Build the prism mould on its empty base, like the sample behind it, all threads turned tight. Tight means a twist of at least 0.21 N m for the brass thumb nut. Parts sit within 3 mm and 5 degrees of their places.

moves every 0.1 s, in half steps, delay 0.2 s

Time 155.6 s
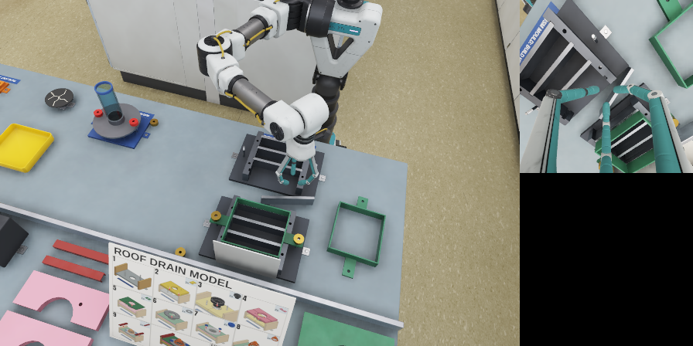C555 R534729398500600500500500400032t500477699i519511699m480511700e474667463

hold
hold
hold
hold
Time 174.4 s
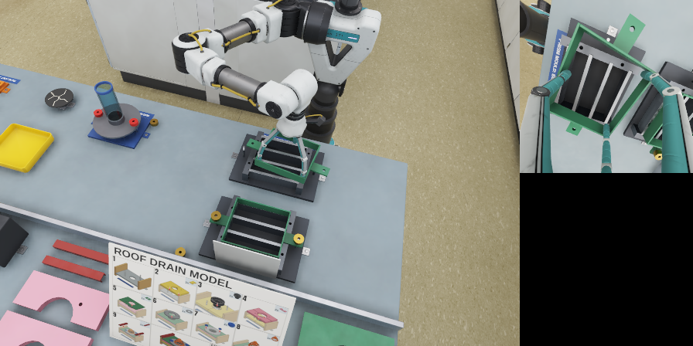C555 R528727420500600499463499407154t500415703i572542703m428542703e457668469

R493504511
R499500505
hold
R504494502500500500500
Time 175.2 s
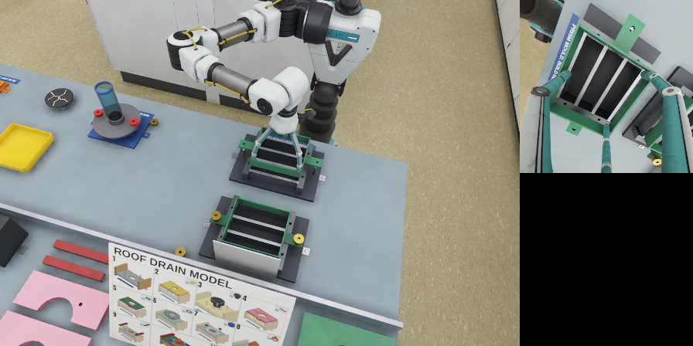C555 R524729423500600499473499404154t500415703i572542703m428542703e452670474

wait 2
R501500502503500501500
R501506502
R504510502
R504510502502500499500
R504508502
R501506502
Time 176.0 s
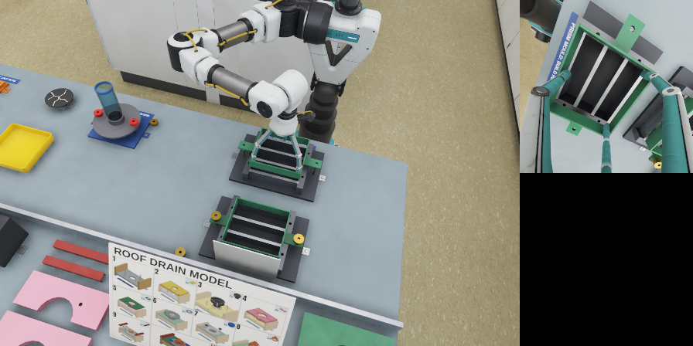C555 R524731423500600500473500404154t500415703i572542703m428542703e453671474

R503502501
hold
hold
hold
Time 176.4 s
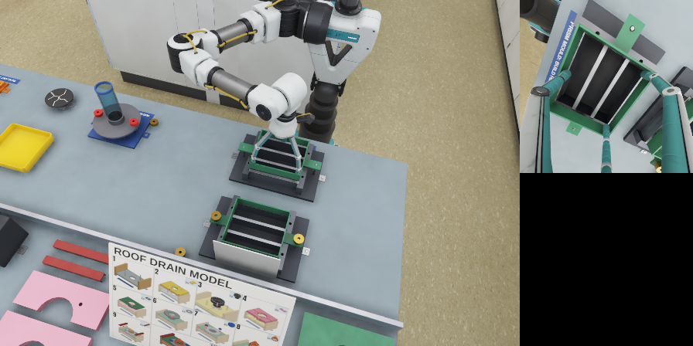C555 R524733423500600501473501404154t500415703i572542703m428542703e452672474

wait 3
R502498503e498496504
R502502503
R502504503
R503502501
R503500501
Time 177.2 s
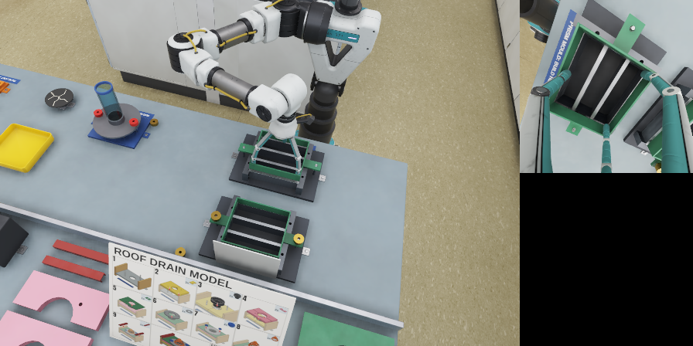C555 R524734423500600500473501404154t500415703i572542703m428542703e452672474

hold
hold
Rt500481492i526514487m473515487
Rt500494495i507504494m492504494
Rt500501496i500500496m500500496
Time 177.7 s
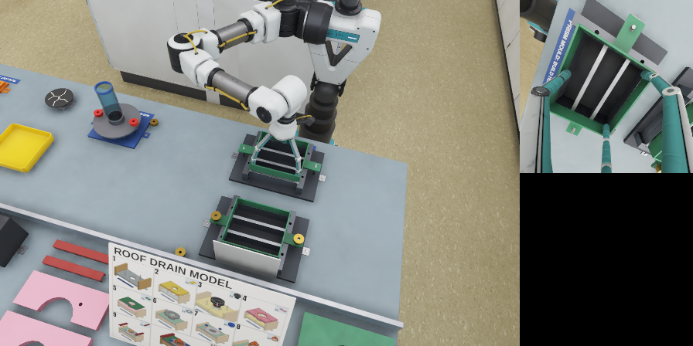C555 R524735423500600501473501404154t500415703i572542703m428541703e452672474

Rt500504497i501500498m498501497
Rt500502499i499499499m501499499
Rt500503501i496497501m504498501
Rt500508502i488493502m512493502
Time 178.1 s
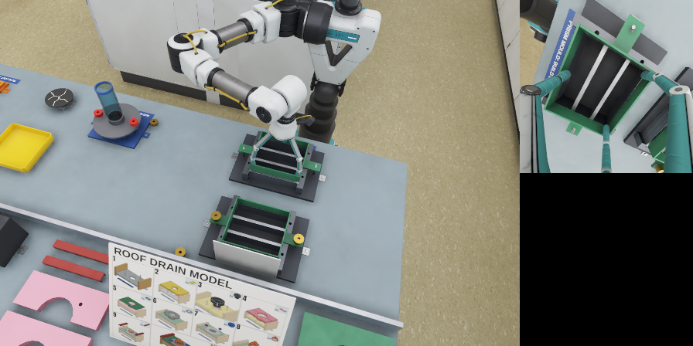C555 R524735423500600501473501404152t500417699i570541700m429541700e452672474

Rt500502500i501500500m501500500
Rt500499499i504502499
hold
hold
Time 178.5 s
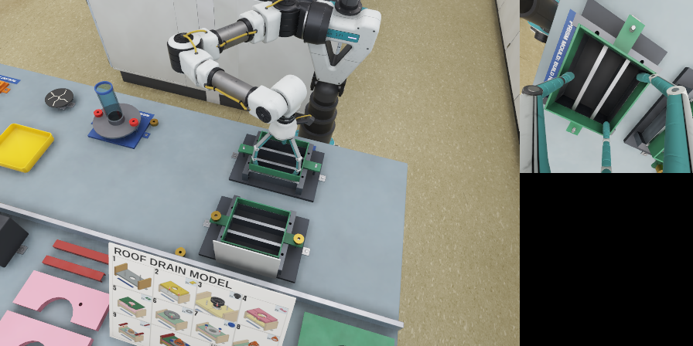C555 R524735423500600501473501404135t500423701i563536701m437537701e452672474

hold
Rm499500500
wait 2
R504486502t500506500i495497500m505497500
R501470502t500512500i490494500m510495500
R494442494498506501500t500512500i489494500m510495500
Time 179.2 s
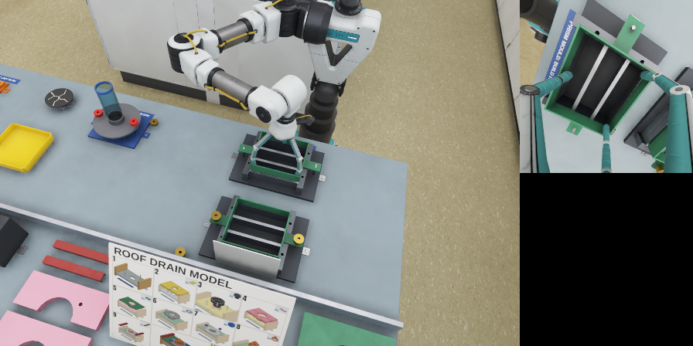C555 R524735423500600501473501404148t500420699i569540699m430540700e452672474

R486424485498514501500t500512500i489494500m510494500
R469418465498530501500t500512500i489494500m510494500
R451430450497544502500t500512500i489494500m510494500
R436452433494556501500t500512500i489494500m510494500
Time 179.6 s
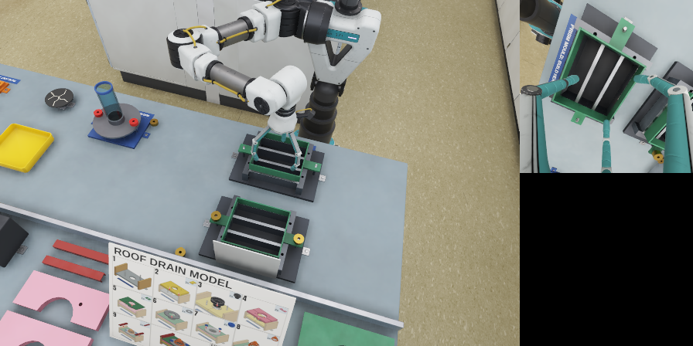C555 R521723421500600500466500406113t500438699i554531699m445532700e453667474

R428474427494562501500t500512500i489494500m510494500
R426488423493566500500t500512500i489494500m510494500
R426496423493566500500t500512500i490494500m510494500e498494504
R426498423491566501500t500512500i490494500m510494500
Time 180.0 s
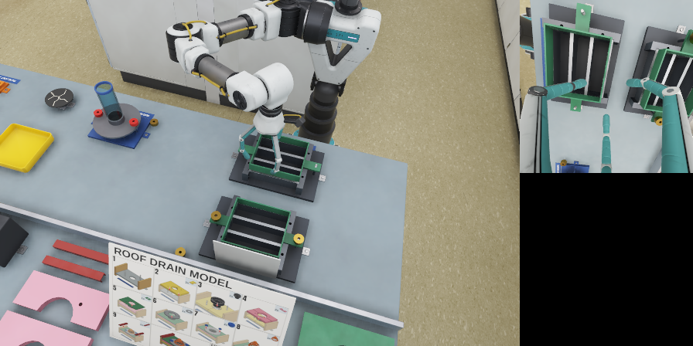C555 R511717410500600498438498421086t500451699i542525699m456525700e452665475

R426498423491566501500t500512500i490494500m510494500
R426496423490566499500t500512500i490494500m511494500
R426496423492566498500t500505500i491495500m511494500
R424498425492564498500t500505500i496497500m505497500
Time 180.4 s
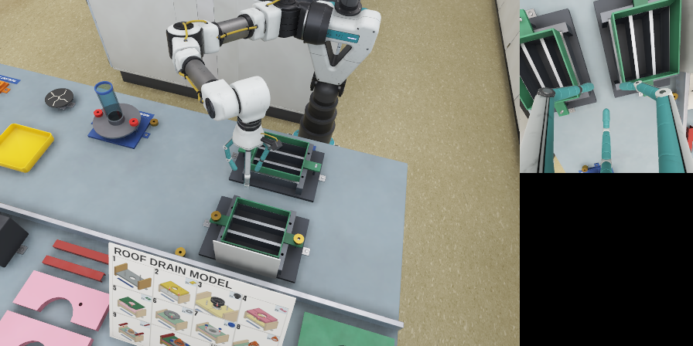C555 R497717395498600494412496453057t500467699i530517699m468518700e453663474

R426498423492564498500t500501500i499499500
R426498423491566496500t500507499i495497499m505497499
R426498423491566496500t500501500i499500500m502499500
R426498423488566496500t500505499i494497499m507496498
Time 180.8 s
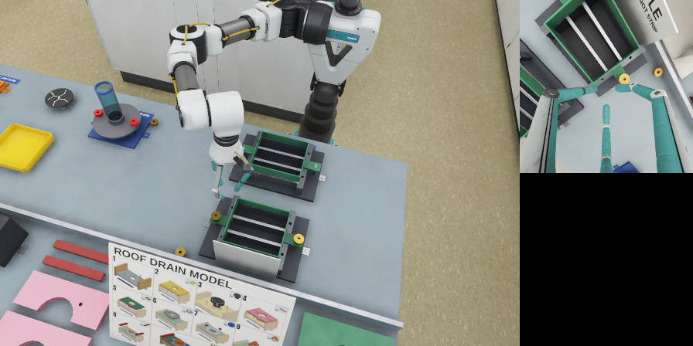C555 R483717381498600491400497491043t500473699i524514699m475514700e456663471

R426498423488564496500t500498501i502501501m499501501
R426498423490564495500m498501500
R427504425490564495500m497502501
R433520428490560495500
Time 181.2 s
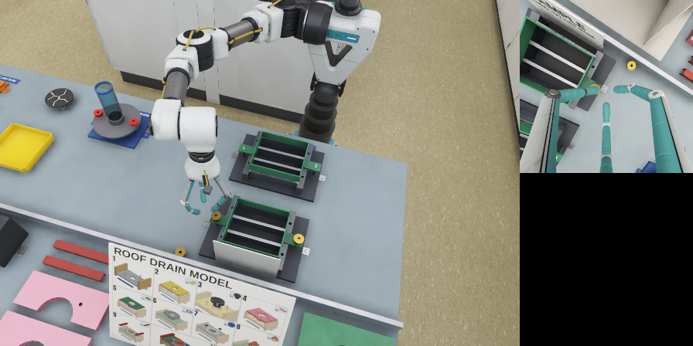C555 R469717367497599486405501531035t500476699i521512699m479512699e461663465

R441540437490554495500
R453562454493542497500
R467576469495530499500
R482572483
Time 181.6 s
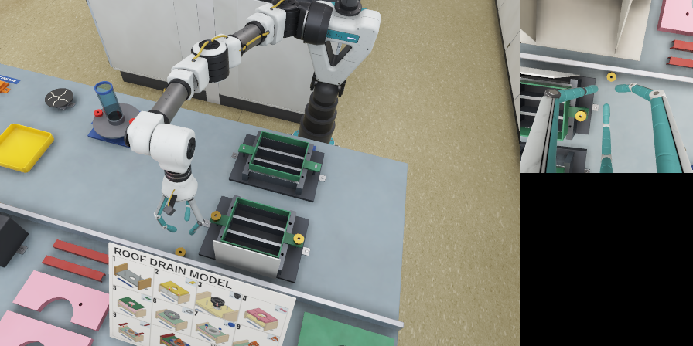C555 R457722354496598483423508563039t500474700i523513700m477513700e473664455

R494560494497508499500
R500538500498502501500
R504522502
R505508504
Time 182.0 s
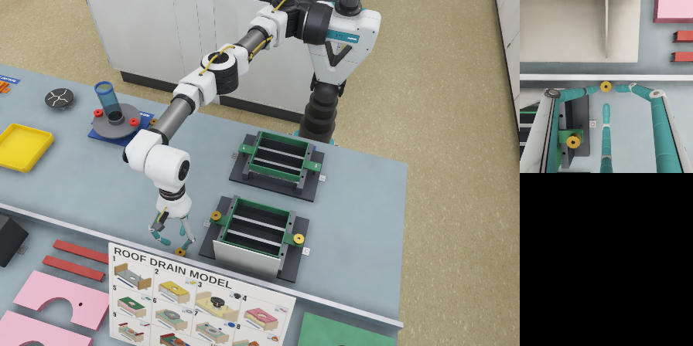C555 R453735350495598482430509571039t500474700i523513700m477513700e479669450

hold
R504498507
hold
hold
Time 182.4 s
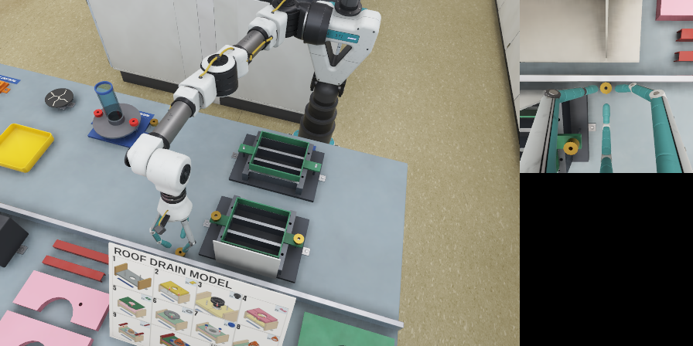C555 R453737350495598482430509570039t500474700i523513700m477513700e479671450

hold
hold
R504496507
R505496509
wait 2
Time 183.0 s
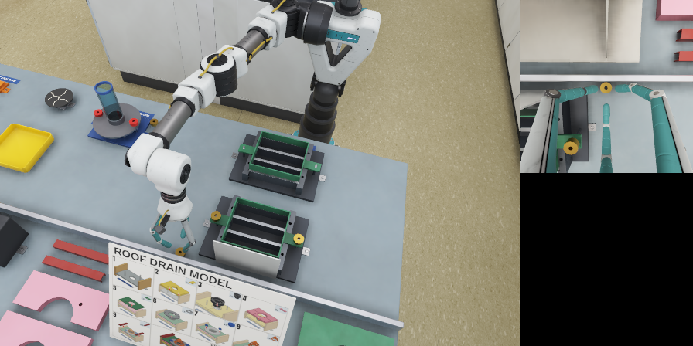C555 R453737350495598482429509570039t500474700i523513700m477513700e478671451

hold
R506498506
hold
hold
hold
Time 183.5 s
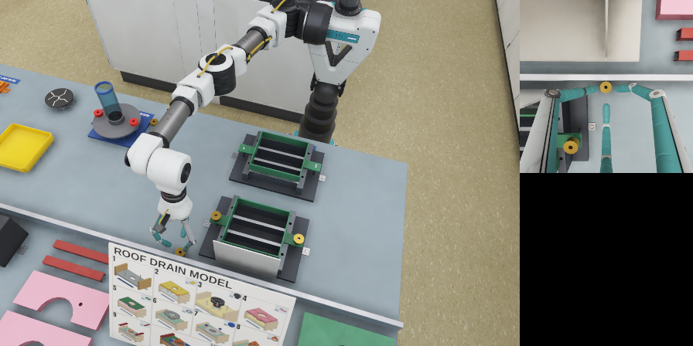C555 R453737350495598482429509570039t500474700i523513700m477513700e477671451

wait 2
R503510505t500498500i501501500m499501500
R503522505
R503538505
R505542504m499500500
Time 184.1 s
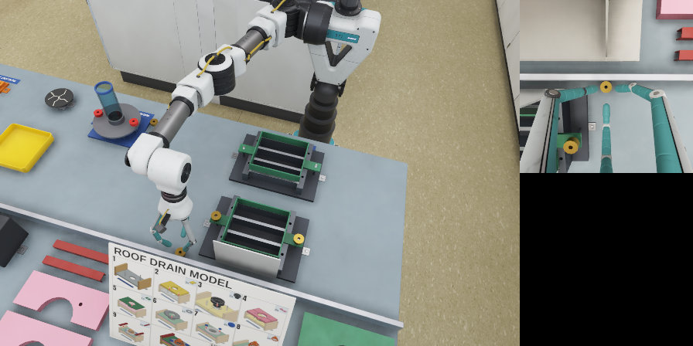C555 R453738350495598482429509570041t500473700i523513700m477514700e477672452

R506540506
R506532506
R503524505
R503516505
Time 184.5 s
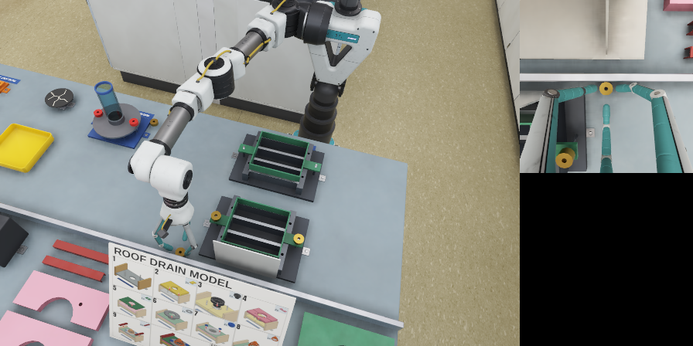C555 R453745350495598482429509570042t500472700i524514700m476514700e476675452

hold
hold
hold
Rt500504500i497498500m503499500
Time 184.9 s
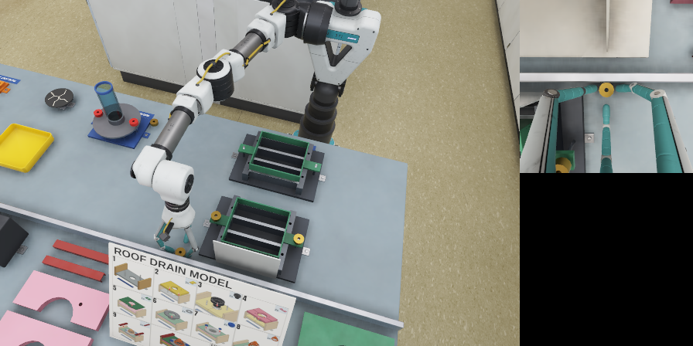C555 R453749350495598482429509570042t500472700i524514700m476514700e476677452

Rt500509500i492495500m507496500
Rt500513500i489493500m511494500
Rt500502499i498499499m502499499
Rt500505497i493495496m505497497
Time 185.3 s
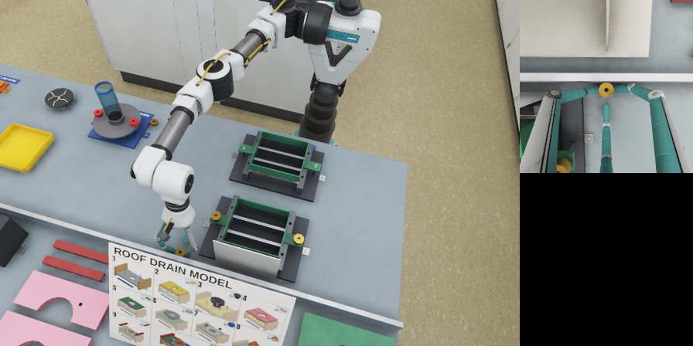C555 R453749350495598482429509570032t500478700i519511700m480511700e475677452

Rt500510495i486490493m509494495
R502496503t500514496i483488494m514492495
Ri486487495
Ri487485495
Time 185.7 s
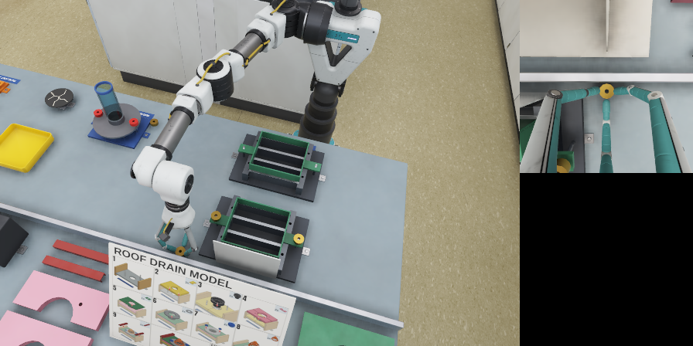C555 R453749350495598482429509570022t500480698i516513698m490506696e475678452

Rt500510497i490486495m503499499
Rt500508498i493487496m500500501
Ri493486496
R503494505m501500500
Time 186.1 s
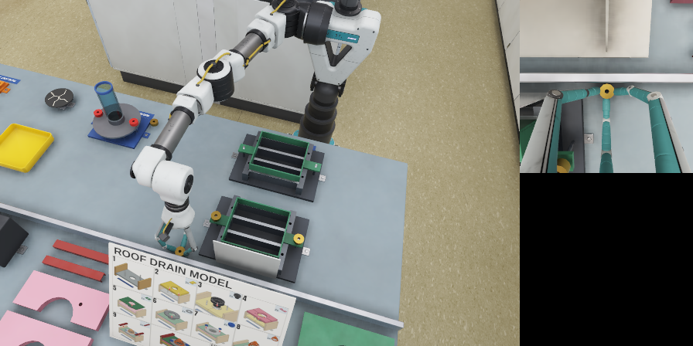C555 R453749350495598482429509570020t500481699i516513699m491505696e476677452

R503484505m502499499
R504468507
R507440512
R512414521500498500500t500510497i491486496m502499499
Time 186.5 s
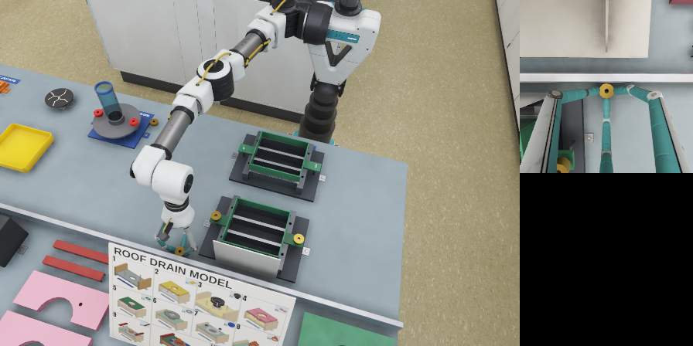C555 R453748350495598482429509570021t500480699i517511699m491505696e476677452

R523396542500490500500t500511497i490485495m503499499
R534396568500484500500t500512496i488484494m505498498
R545418597502478499500t500513496i486484494m505497498
R553446615502474499500
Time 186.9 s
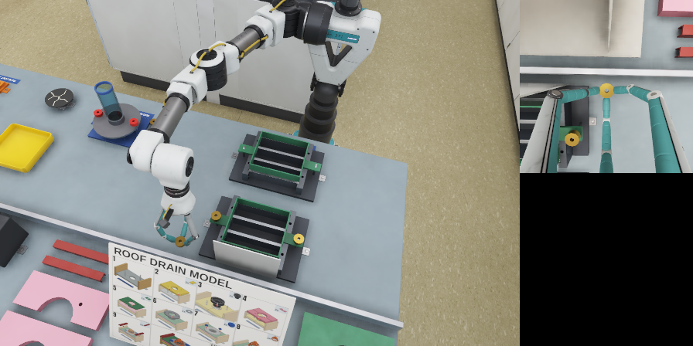C555 R455733354495598482427509568020t500480699i518511699m492505696e471671456

R561474627502470499500i487484494
R563488630502470499500
R564496632502470499500e432508600
R565498631502470499500
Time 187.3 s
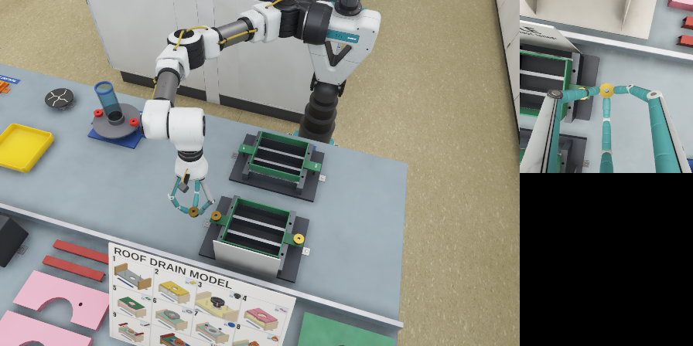C555 R465725377498598481416509554020t500480699i518511699m493505695e450669478

R565498631501468497500
R565498631502468496500
R564498629503468498500i487483494m503498499
R564498629502468499500
